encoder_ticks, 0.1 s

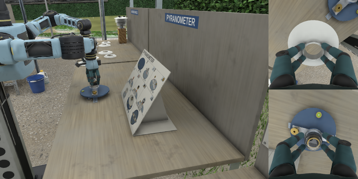R joints 91 14 -98 94 -89 82 159, 425 16 89, -1 0 -100, -18 98 0, 46, tips 19 -31 131, 19 31 131, -19 30 131, -19 -30 131. L joints 122 60 -119 117 -77 82 -87, 423 241 166, 0 0 -100, -76 -65 0, 40, tips 20 28 130, 19 -28 131, -19 -28 131, -19 28 131. Torso joints 723. Base. Camera 369 -1072 498, 25 88 -41, 96 -28 -3
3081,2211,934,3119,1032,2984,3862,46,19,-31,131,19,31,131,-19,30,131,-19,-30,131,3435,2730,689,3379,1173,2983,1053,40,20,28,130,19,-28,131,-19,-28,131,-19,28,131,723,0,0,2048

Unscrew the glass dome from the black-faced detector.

3082,2210,935,3118,1034,2985,3866,45,19,-31,131,19,31,131,-19,31,131,-19,-30,131,3435,2730,689,3379,1174,2983,1053,25,19,3,121,16,10,114,-22,10,113,-22,-10,114,723,0,0,2048
